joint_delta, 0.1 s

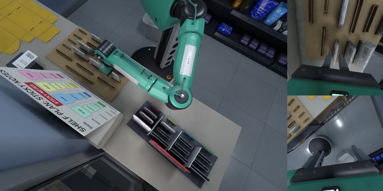R joints 153 82 -119 119 -65 115 -139, 378 -441 339, 0 1 -100, 0 -100 -1, 110. L joints 74 49 -76 117 82 -96 1, 508 212 80, -1 0 -100, -90 -43 1, 24. Torso joints 583. Base. Camera 591 595 795, -23 -24 -94, -86 51 8

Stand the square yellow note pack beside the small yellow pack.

L500499500499501499500476 B500500500
